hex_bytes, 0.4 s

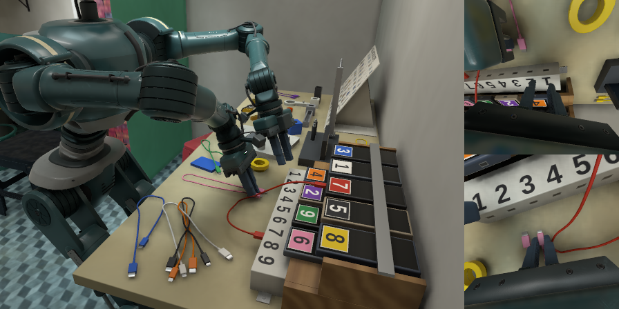R 58 482 751, 40 90 -17, -39 0 -92, 11. L 142 411 799, 31 91 -29, 68 0 74, 24. Base. Camera 503, 0 45 89, 100 -1 0

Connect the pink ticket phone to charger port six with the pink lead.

70A9B155978B80590CFFF8E473C8787207E762DC79800800800
